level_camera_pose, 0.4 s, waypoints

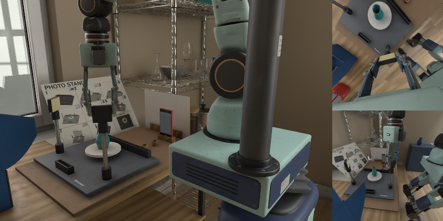R -189 190 745, -1 100 0, 96 1 28, 55. Base. Camera 1189, 0 26 97, 100 1 0
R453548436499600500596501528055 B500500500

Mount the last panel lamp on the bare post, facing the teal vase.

R453550436499600501596501529042
